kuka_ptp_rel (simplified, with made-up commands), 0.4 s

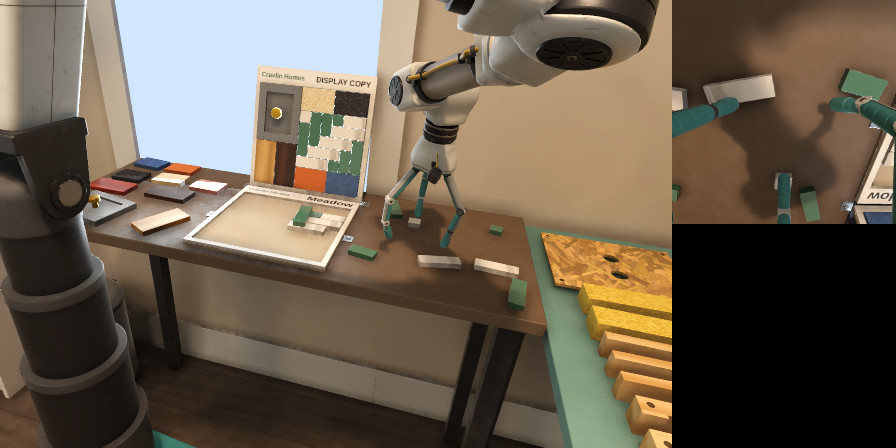R joints 53 78 -81 114 70 -60 -31, 464 -428 56, 12 8 -99, 34 93 11, 110, tips 0 -61 200, 53 31 199, -53 31 200. Torso joints 460. Base. Camera -345 -524 477, 84 28 -47, 34 -94 5

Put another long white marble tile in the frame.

PTP_REL {A1 -1.77, A2 1.10, A3 -0.55, A4 -3.25, A5 -0.64, A6 4.02, A7 -10.22}
GRIP(110.7)
